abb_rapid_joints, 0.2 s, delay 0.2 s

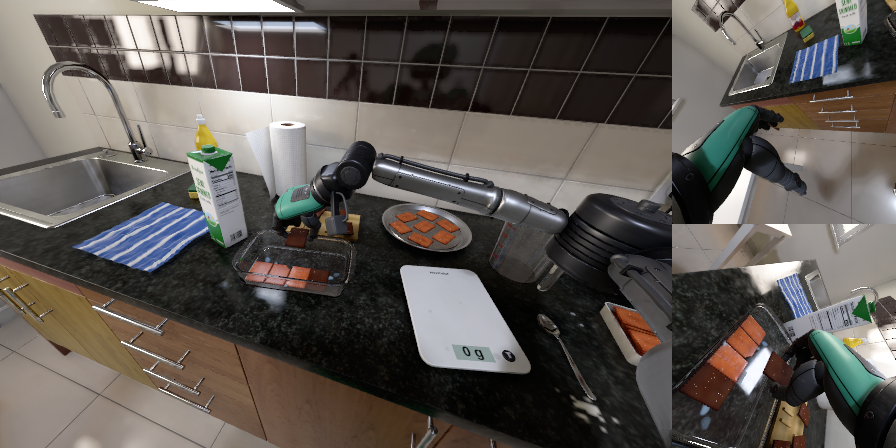R joints 95 50 -81 104 80 -54 -16, 570 -95 989, 33 -10 -94, 40 92 4, 23, tips 15 20 124, 15 73 125, 7 44 67, -10 41 59, -22 41 54. L joints -36 74 89 123 92 -98 17, 351 426 1137, 0 0 -100, -100 0 0, 96, tips 15 12 123, 21 -106 124, 4 -106 125, -13 -107 122, -28 -104 102. Torso joints 225. Base. Head -19 25. Camera 154 -29 1295, 78 -29 -55, -32 -95 5
T_ROB_R: MoveAbsJ [95.3,49.7,-81.1,104.4,79.7,-54.3,-15.7], vmax, fine, tool0;
T_ROB_R: g_MoveTo 23.5;
T_ROB_R: Set_thumb [15.4,19.9,124.0];
T_ROB_R: Set_index [15.2,73.1,125.2];
T_ROB_R: Set_middle [6.6,43.6,66.8];
T_ROB_R: Set_ring [-9.9,41.4,59.4];
T_ROB_R: Set_little [-21.6,40.8,53.7];
T_ROB_L: MoveAbsJ [-35.9,74.4,89.1,122.9,92.1,-97.5,17.4], vmax, fine, tool0;
T_ROB_L: g_MoveTo 96.0;
T_ROB_L: Set_thumb [15.0,12.0,123.1];
T_ROB_L: Set_index [21.1,-105.7,124.2];
T_ROB_L: Set_middle [4.0,-106.2,125.3];
T_ROB_L: Set_ring [-12.6,-106.9,121.5];
T_ROB_L: Set_little [-28.2,-104.4,102.2];
Set_torso [224.9];
Set_base [0.0,0.0,0.0];
Set_head [-18.6,25.3];

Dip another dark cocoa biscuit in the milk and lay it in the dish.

T_ROB_R: MoveAbsJ [95.0,43.0,-81.4,98.0,77.9,-53.4,-15.3], vmax, fine, tool0;
T_ROB_R: g_MoveTo 9.0;
T_ROB_R: Set_thumb [15.0,25.3,123.4];
T_ROB_R: Set_index [15.8,67.9,124.4];
T_ROB_R: Set_middle [6.6,43.6,66.7];
T_ROB_R: Set_ring [-10.0,40.9,60.1];
T_ROB_R: Set_little [-21.0,40.0,54.4];
